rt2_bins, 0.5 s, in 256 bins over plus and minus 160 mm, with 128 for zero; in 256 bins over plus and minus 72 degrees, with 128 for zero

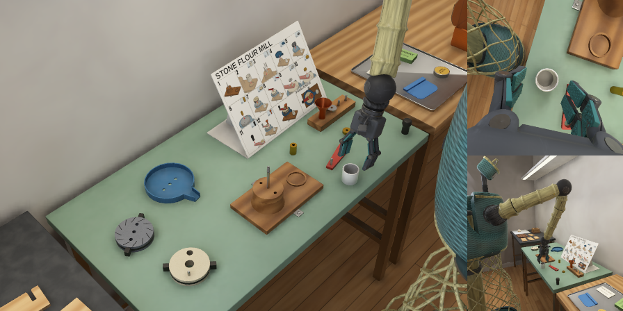R 471 -193 90, 5 29 -96, 99 -16 0, 76. Base. Camera 14 1030 1299, 44 -58 -69, -82 -58 -3

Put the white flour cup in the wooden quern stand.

0 131 136 96 128 128 127 83 128 128 128
